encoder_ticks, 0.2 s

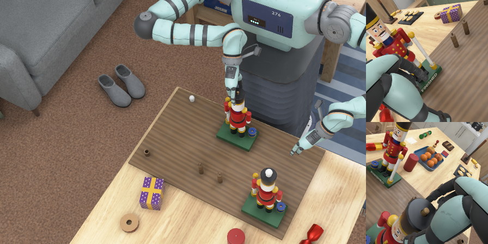R joints 93 40 -72 134 90 -107 145, 365 9 296, -3 21 -98, 99 13 -1, 40, tips 12 3 105, 13 75 105, 5 37 57. L joints 18 88 -30 128 82 -43 46, 396 261 182, -9 -24 -97, -94 34 0, 41, tips 12 -3 105, 13 -76 106, 6 -36 62. Torso joints 288. Base. Camera 1242 452 1755, -41 -32 -85, -50 86 -9
3105,2506,1224,3573,3067,830,3696,40,12,3,105,13,75,105,5,37,57,2254,3050,1701,3508,2977,1554,2574,41,12,-3,105,13,-76,106,6,-36,62,288,0,0,2048

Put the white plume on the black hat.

3105,2506,1223,3573,3067,830,3696,41,12,3,105,13,75,105,5,37,62,2254,3050,1701,3509,2977,1554,2574,41,12,-3,105,13,-76,106,6,-37,62,288,0,0,2048
